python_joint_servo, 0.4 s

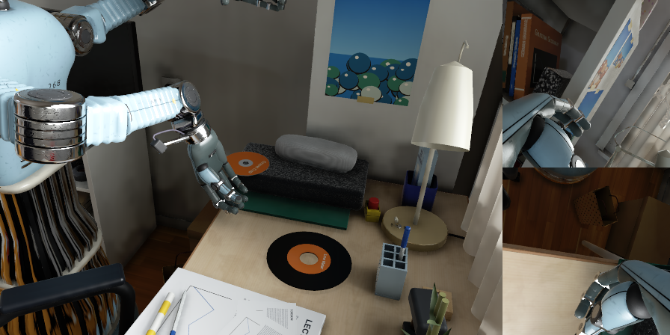R joints 94 41 -85 105 62 -69 -57, 577 4 82, 87 -32 -38, -21 46 -87, 26, tips 16 68 127, 24 110 127, 7 110 127, -11 111 123, -28 114 106. L joints 11 95 33 133 57 -57 130, 535 250 452, 55 -76 -35, -82 -58 -3, 108, tips 16 -23 126, 25 -155 127, 6 -155 127, -11 -156 122, -28 -156 103. Torso joints 285. Camera 841 -739 642, -25 82 -52, 95 30 1
right.servo_j([1.649, 0.711, -1.479, 1.827, 1.079, -1.203, -0.993])
right.gripper.move(0.026)
right.move_thumb(0.016, 0.068, 0.127)
right.move_index(0.024, 0.110, 0.127)
right.move_middle(0.007, 0.110, 0.127)
right.move_ring(-0.011, 0.111, 0.123)
right.move_little(-0.028, 0.114, 0.106)
left.servo_j([0.193, 1.664, 0.577, 2.330, 1.002, -1.000, 2.273])
left.gripper.move(0.108)
left.move_thumb(0.016, -0.023, 0.126)
left.move_index(0.025, -0.155, 0.127)
left.move_middle(0.006, -0.155, 0.127)
left.move_ring(-0.011, -0.156, 0.122)
left.move_little(-0.028, -0.156, 0.103)
torso.move(0.285)

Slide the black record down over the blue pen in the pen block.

right.servo_j([1.545, 0.790, -1.355, 1.634, 1.197, -1.017, -0.953])
right.move_index(0.024, 0.109, 0.127)
right.move_middle(0.007, 0.110, 0.128)
left.servo_j([0.194, 1.666, 0.576, 2.329, 1.002, -1.000, 2.274])
